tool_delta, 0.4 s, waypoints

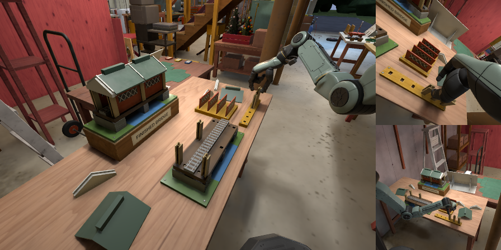R 363 376 836, 0 100 0, -86 0 51, 15, tips 19 32 148, 20 80 150, 8 52 89, -13 48 80. Base. Camera 508, 1 59 81, 100 -2 0

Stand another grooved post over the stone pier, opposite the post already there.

R501500534500500500492t500506500i501494500m500500500r500500499 B500500500
